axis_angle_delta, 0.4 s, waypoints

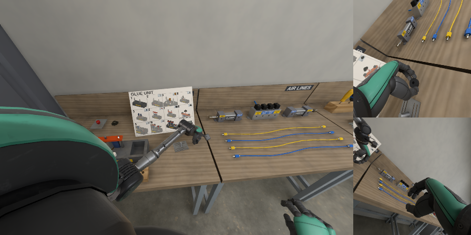R 366 -168 184, 70 11 -71, 65 31 69, 19, tips 15 30 124, 24 64 125, 6 64 125, -10 40 66, -22 39 59. L 564 241 50, 0 0 -100, -100 0 0, 22, tips 15 -28 124, 24 -65 125, 7 -65 125, -10 -41 57, -22 -41 52. Base. Head 34 40. Camera 74 48 667, 63 44 -64, 56 -83 0

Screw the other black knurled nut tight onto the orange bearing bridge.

right position: -0.1 0.1 0.0; gripper: 2.0; ring: 0.0 0.0 0.0; little: 0.0 0.0 0.0
left position: -5.3 5.9 3.3; rotation: -0.01 -0.02 1.00 15.6; gripper: 0.7; thumb: 0.1 -1.5 -0.4; index: -0.2 0.8 -0.2; middle: 0.0 0.7 -0.3; ring: 0.0 -0.1 -0.1; little: 0.0 0.0 -0.1
base: 0.0 0.0 0.0
head: -0.1 0.0
